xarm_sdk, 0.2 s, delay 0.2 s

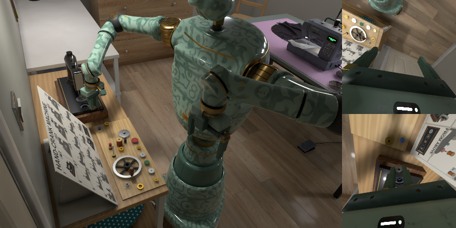R 393 -404 120, 5 -8 -100, 95 33 2, 18. L 338 258 381, 0 0 -100, 0 100 0, 110. Base. Camera 802 599 940, -53 -57 -63, -77 64 7
right.set_servo_cartesian([392.9, -404.4, 120.0, 179.0, 5.0, 109.0])
right.set_gripper_position(141)
left.set_servo_cartesian([338.1, 258.0, 381.3, -180.0, 0.3, 180.0])
left.set_gripper_position(850)
base.move(0.0, 0.0, 0.0)

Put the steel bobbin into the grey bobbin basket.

right.set_servo_cartesian([404.6, -481.2, 109.5, 178.9, 5.8, 102.8])
right.set_gripper_position(80)
left.set_servo_cartesian([338.3, 258.2, 381.2, -180.0, 0.3, 180.0])
base.move(0.3, 0.1, 0.0)
